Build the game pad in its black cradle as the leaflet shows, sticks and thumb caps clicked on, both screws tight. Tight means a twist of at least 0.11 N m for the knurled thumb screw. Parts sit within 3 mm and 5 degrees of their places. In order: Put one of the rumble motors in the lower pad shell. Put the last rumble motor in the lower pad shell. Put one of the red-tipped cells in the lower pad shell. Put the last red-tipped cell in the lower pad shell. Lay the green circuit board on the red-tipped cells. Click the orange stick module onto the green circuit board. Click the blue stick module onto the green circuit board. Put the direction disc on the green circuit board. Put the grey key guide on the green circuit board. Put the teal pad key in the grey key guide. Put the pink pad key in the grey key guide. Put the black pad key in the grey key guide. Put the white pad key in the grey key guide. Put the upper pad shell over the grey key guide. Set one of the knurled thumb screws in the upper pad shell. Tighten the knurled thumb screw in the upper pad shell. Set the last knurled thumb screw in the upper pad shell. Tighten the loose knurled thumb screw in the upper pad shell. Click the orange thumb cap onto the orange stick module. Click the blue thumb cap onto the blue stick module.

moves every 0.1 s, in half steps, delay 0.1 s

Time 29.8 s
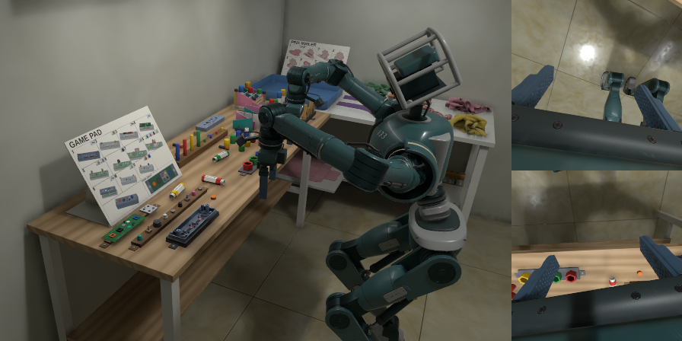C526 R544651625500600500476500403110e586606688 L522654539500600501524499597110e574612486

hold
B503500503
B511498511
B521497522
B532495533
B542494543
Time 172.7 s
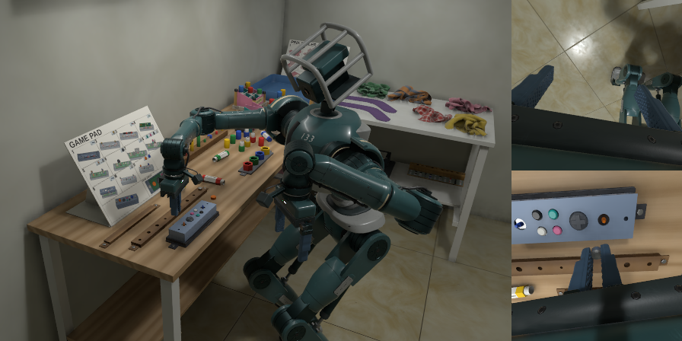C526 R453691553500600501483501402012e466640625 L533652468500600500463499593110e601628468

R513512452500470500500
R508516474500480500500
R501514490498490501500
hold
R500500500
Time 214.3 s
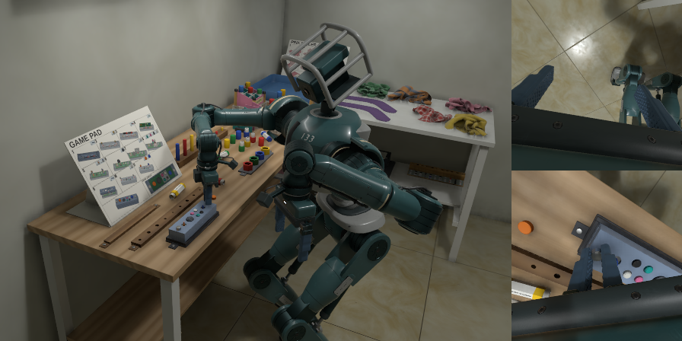C526 R474696584500600500528500404013e463646659 L533652468500600501463499593110e601628468

R500502500500592500500
R500502500500612500500
R500502500500612500500
R500502500501612502500
R500502500501612502500
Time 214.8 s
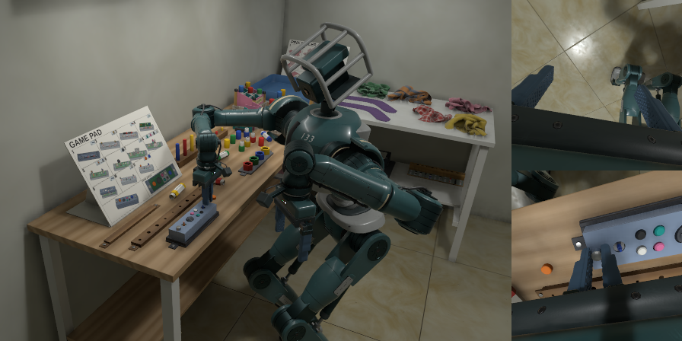C526 R474696584500600500441500419013e463648658 L533652468500600501463499593110e601628468

R501502502501614502500
R501502502500614500500
R501502502500612500500
R501502502501612502500
R501502502501614502500
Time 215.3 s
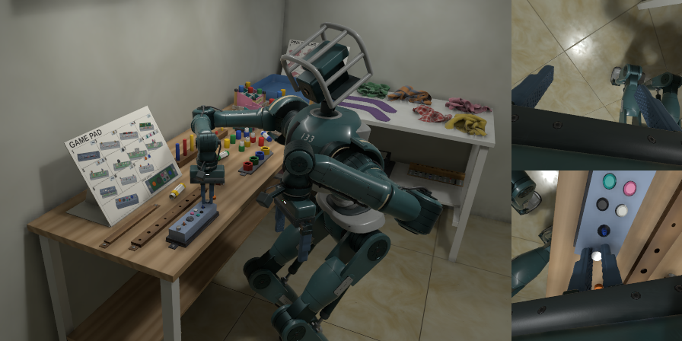C526 R474696584500600500402500521013e464649659 L533652468500600501463499593110e601628468

R503502501500612500500
R503502501500612500500e500500500
R503502501500614500500
R503502501500614500500
R503502501500612500500
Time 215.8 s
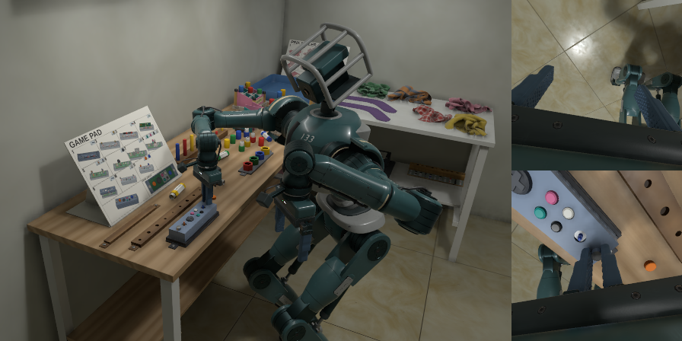C526 R473696584500600499460500592013e464650659 L533652468500600501463499593110e601628468

R504502500502612499500
R504502500502612499500
R504502500500612500500
R503502498500612500500
R503502498500612500500
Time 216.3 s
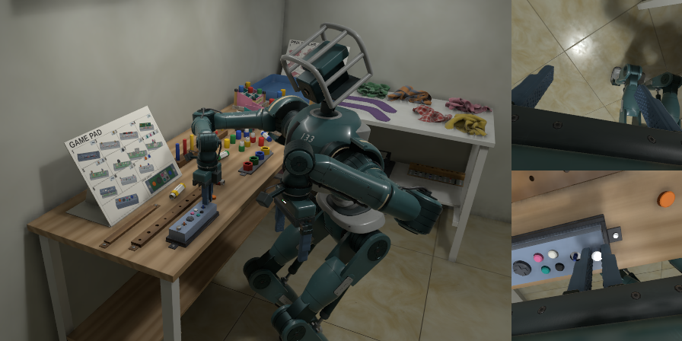C526 R473696584499600500567500574013e464652658 L533651468500600501463499593110e601628468

R503502498500604500510
R503502498499566498506
R502502496499524498500
hold
R500500500
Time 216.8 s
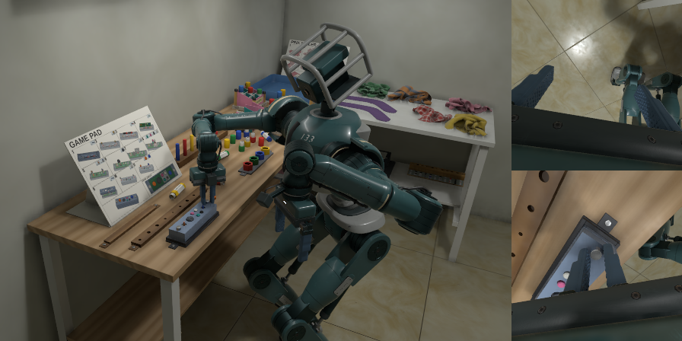C526 R474697584500600500591500542019e464653658 L533652468500600501463499593110e601628468

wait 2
R500500500500454500500
R500500500500408500500
R500500500500390500500
R500500500500388500500e499486498
R500500500500388500500
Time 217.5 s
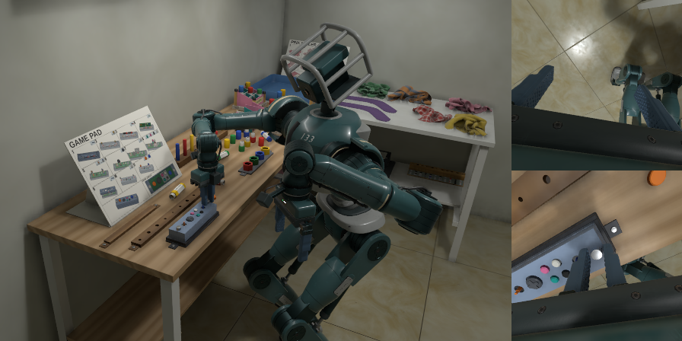C526 R474697584500600500538500592019e464651658 L533651468500600501463499593110e601628468

R500500500500388500500
R500500500501388497500
R500500500501388497500
R500500500500388500500
R500500500498388501500
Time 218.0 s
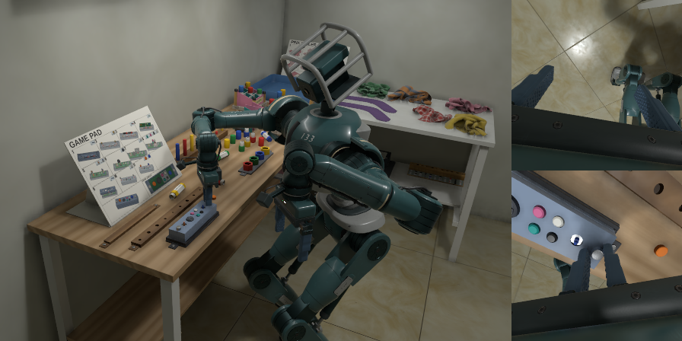C526 R474697584500600500440500580019e464650658 L533652468500600501463499593110e601628468

R500500500500388500500
R498500501500388500500
R500500500499388498500
R500500500499388498500
R500500500500388500500e499488498
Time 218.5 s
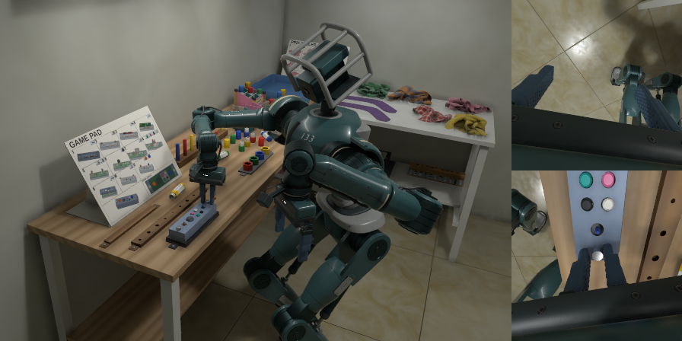C526 R474697584500600500401500488019e464649659 L533652468500600501463499593110e601628468

R500500500500388500500
R500498500499388498500
R498500501499388498500
R500500500500388500500
R500500500500388500500
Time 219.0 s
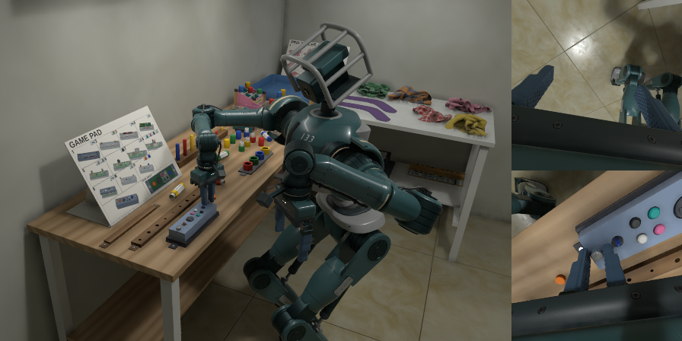C526 R474697584500600500460500408019e463648659 L533652468500600501463499593110e601628468

R500500500500388500500
R500500500500388500500
R500500500500388500500
R500500500500388500500e499490503
R500500500500388500500
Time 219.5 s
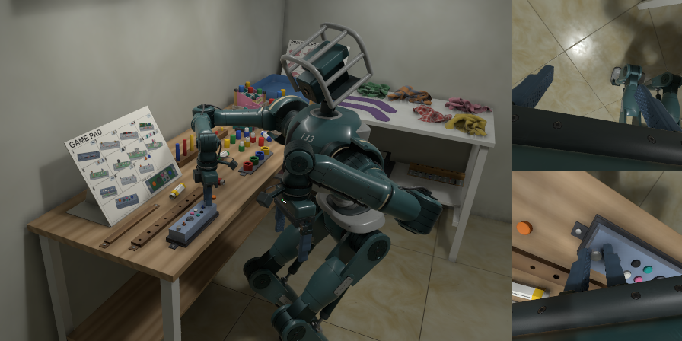C526 R474697584500600500559500419019e463647659 L533651468500600501463499593110e601628468

R500500500500388500500
R500500500502388499500
R500500500502394499500
R500500500500434500500
R500500500500476500500
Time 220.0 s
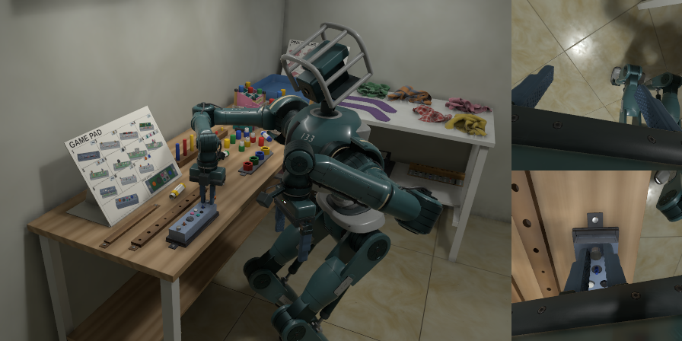C526 R474697584500600500600500496019e463646659 L533652468500600501463499593110e601627468

hold
R500500500500500500481
hold
hold
hold
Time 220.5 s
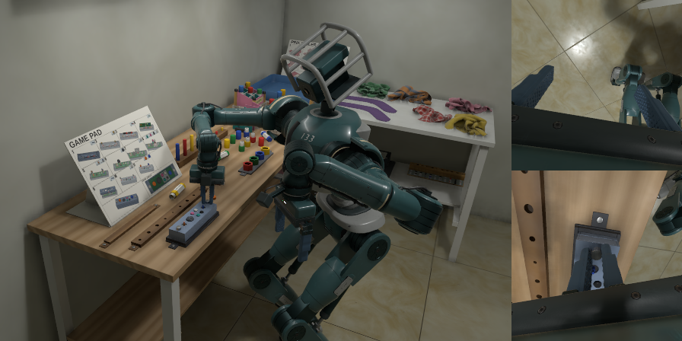C526 R474697584500600500600500498013e463646659 L533652468500600501463499593110e601628468

hold
hold
R502500499500516500500
R502502499500538500500
R502502499500568500500
R502502499500594500500
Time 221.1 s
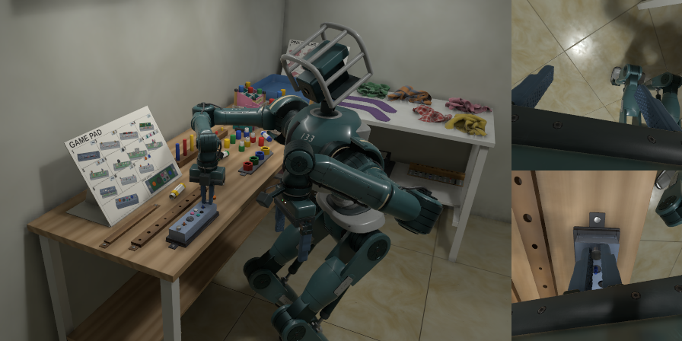C526 R474697584500600500596500471012e463646659 L533652468500600501463499593110e601627468

R502502499500608500500
R503502501500612500500
R503502501500610500500
R502502499500610500500e499496503
R502502499500610500500
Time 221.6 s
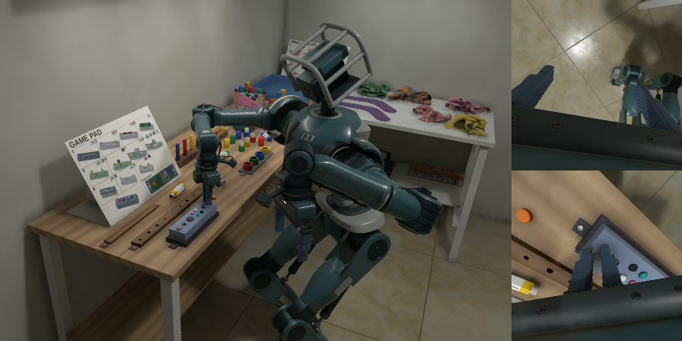C526 R474697584500600500527500404012e463647659 L533652468500600501463499593110e601628468

R502502499500612500500
R502502499500612500500
R502502499500610500500
R502502499500610500500
R502502499500612500500
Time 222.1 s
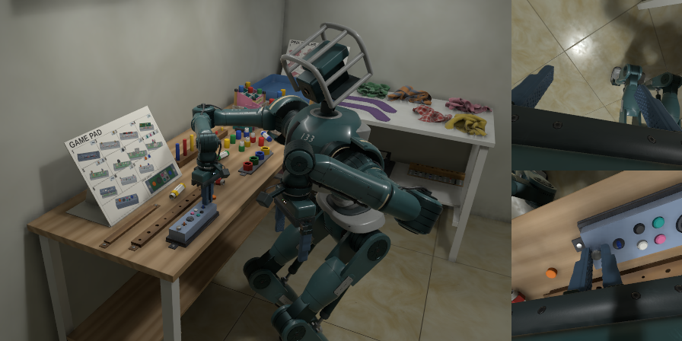C526 R474697584500600500433500426013e463647659 L533651468500600501463499593110e601628468

R502502499500612500500
R502502499500610500500
R502502499500610500500
R502502499500612500500
R502500499500612500500
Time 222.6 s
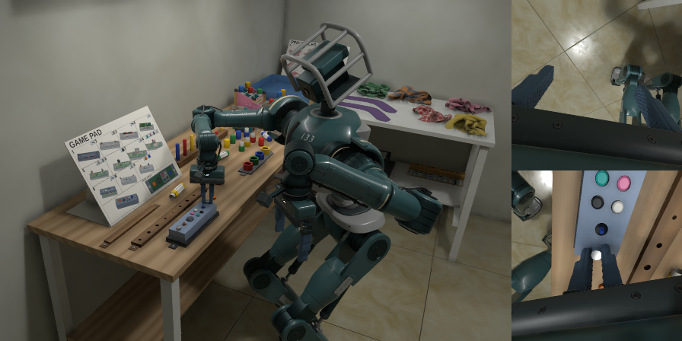C526 R474697584500600500404500529013e464649659 L533652468500600501463499593110e601628468

R502500499500610500500
R502500499500610500500
R502500499501610502500
R502500499501610502500
R502502499500610500500
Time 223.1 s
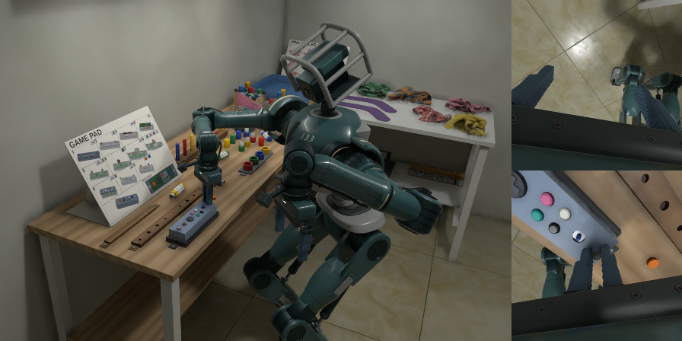C526 R474697584499600500475500597013e464651659 L533652468500600501463499593110e601628468

R500502500500610500500
R500500500502610499500
R500500500502608499500e500500496
R500500500500608500500
R500500500500610500500
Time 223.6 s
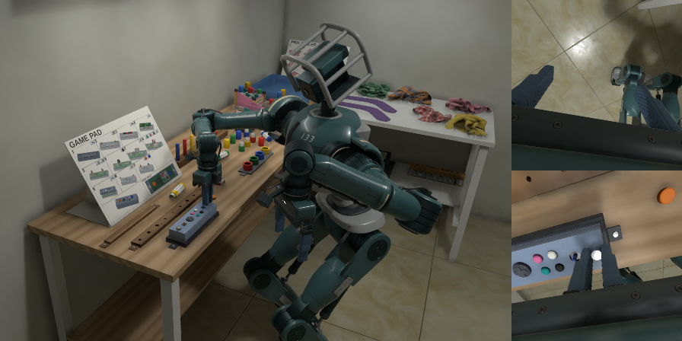C526 R474697584500600500569500573013e464652658 L533652468500600501463499593110e601628468

R500500500500602500510
R502500499501564502506
R502500499501524502500
hold
hold
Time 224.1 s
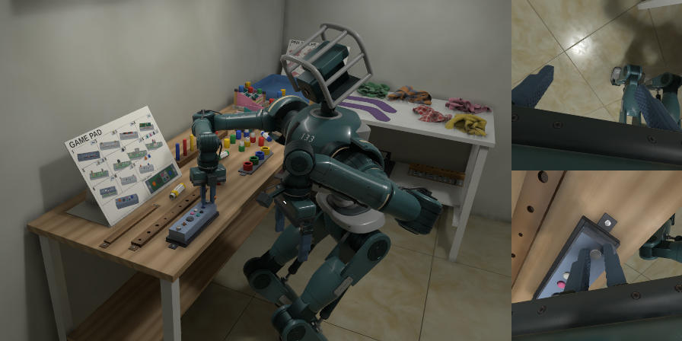C526 R474697584500600500591500541019e464653658 L533652468500600501463499593110e601628468

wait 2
R498500501499454498500
R498500501501408497500
R500500500502390499500
R502500499500388500500
R500500500499388498500
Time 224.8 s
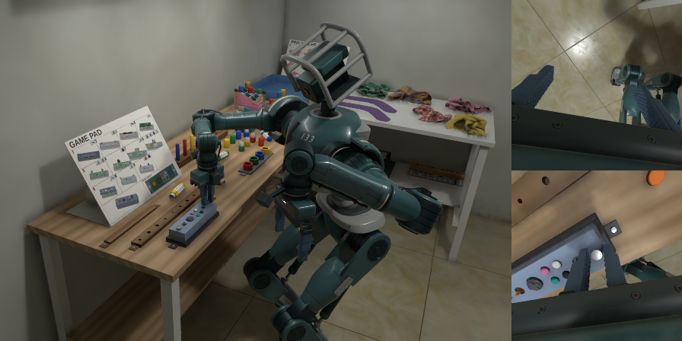C526 R474697584500600500549500587019e464652658 L533652468500600501463499593110e601628468

R500500500500386500500e498486501
R500500500500388500500
R500500500499388498500
R498500501499388498500
R500500500500388500500
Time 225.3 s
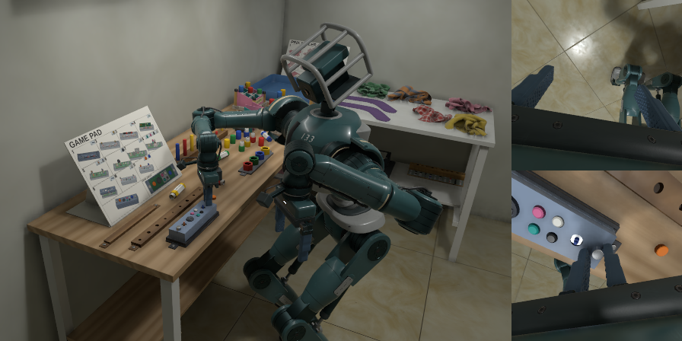C526 R474697584500600500449500586019e464650658 L533652468500600501463499593110e601628468

R500500500500388500500
R500500500499386498500
R500500500499388498500
R500500500500388500500
R500500500500386500500
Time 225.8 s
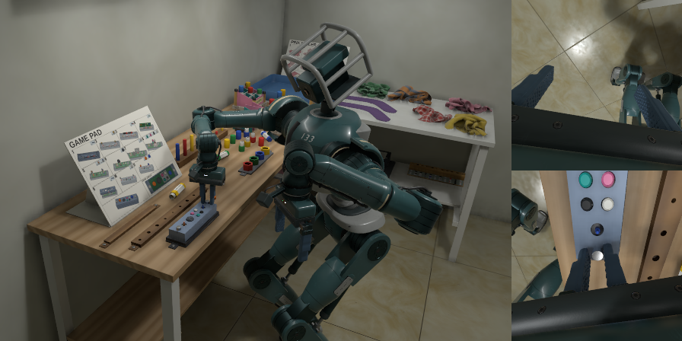C526 R474697584500600500401500489019e464649658 L533652468500600501463499593110e601628468

R500500500499388498500e499490503
R500500500499388498500
R500500500500388500500
R500500500500388500500
R500500500500388500500
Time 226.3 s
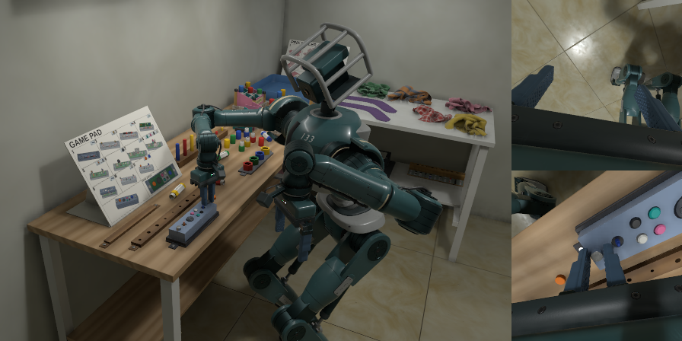C526 R474697584500600500450500413019e463648659 L533652468500600501463499593110e601628468

R500500500499386498500
R500500500499386498500
R500500500500388500500
R500500500500388500500
R500500500500388500500e499490503
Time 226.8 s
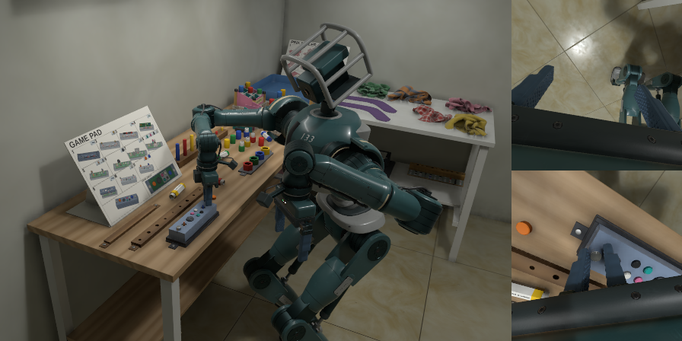C526 R474697584500600500550500414019e463647659 L533652468500600501463499593110e601628468

R500500500500388500500
R500500500500388500500
R500500500500394500500
R500500500500432500500
hold
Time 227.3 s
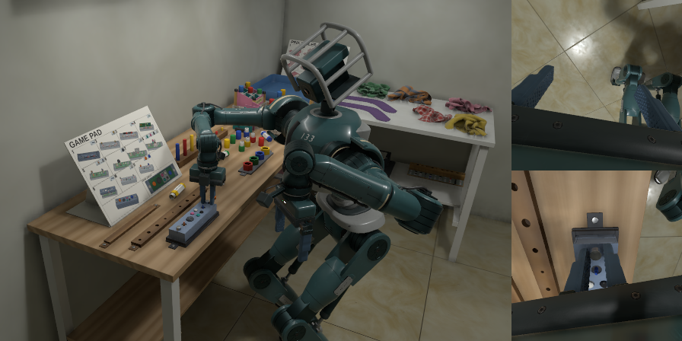C526 R474697584500600500600500497019e463646659 L533652468500600501463499593110e601627468

hold
R500500500500500500481
hold
hold
hold
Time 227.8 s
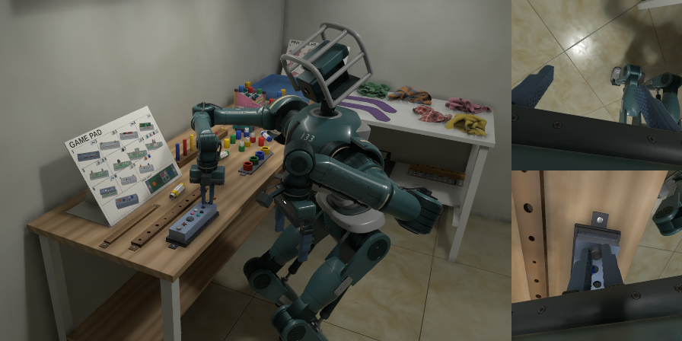C526 R474697584500600500600500499013e463646659 L533652468500600501463499593110e601627468

hold
hold
hold
R501500502502518499500
R501502502502538499500
R502502499500568500500
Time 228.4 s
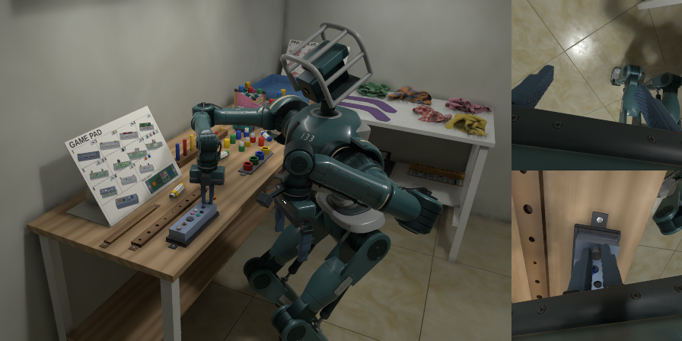C526 R474697584500600500599500490013e463646659 L533652468500600501463499593110e601627468

R502502499500594500500
R503502501500606500500
R503502501500610500500
R503502501500610500500
R502502499500610500500
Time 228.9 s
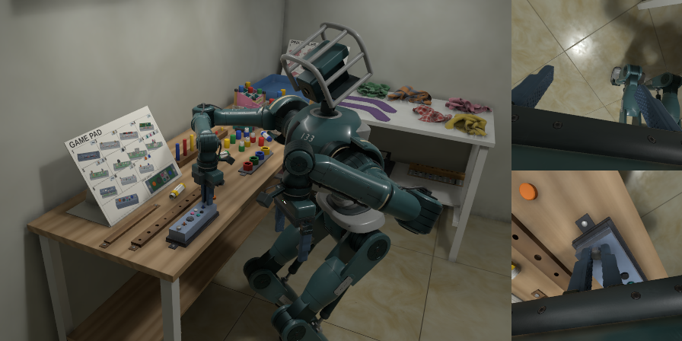C526 R474697584499600500546500411013e463647659 L533652468500600501463499593110e601627468

R502502499502610499500e499498498
R502502499500610500500
R502502499500610500500
R502502499500610500500
R502502499500610500500
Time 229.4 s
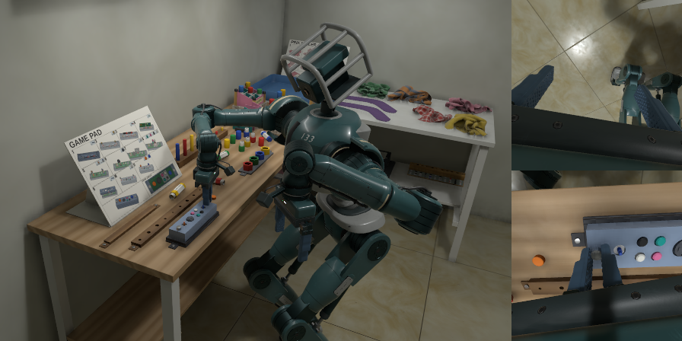C526 R474697584500600500448500414013e463648659 L533651468500600501463499593110e601628468

R502502499500610500500
R502500499500610500500
R502500499500608500500
R502500499500610500500
R501500497500610500500
